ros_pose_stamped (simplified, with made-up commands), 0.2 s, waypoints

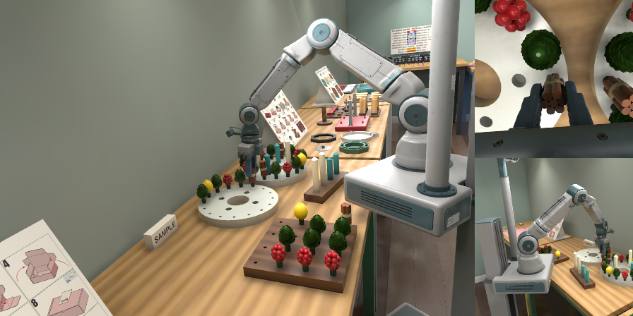R 525 322 90, 7 4 -100, 50 -87 0, 25. Base. Camera -548 968 559, 83 -46 -31, -52 -85 -12
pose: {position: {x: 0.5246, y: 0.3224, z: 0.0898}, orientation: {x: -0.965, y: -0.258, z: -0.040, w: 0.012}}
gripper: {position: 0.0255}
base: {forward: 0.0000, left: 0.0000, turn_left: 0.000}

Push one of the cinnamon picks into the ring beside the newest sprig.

pose: {position: {x: 0.5247, y: 0.3228, z: 0.0822}, orientation: {x: -0.965, y: -0.258, z: -0.040, w: 0.012}}
gripper: {position: 0.0010}
base: {forward: -0.0001, left: 0.0000, turn_left: 0.000}
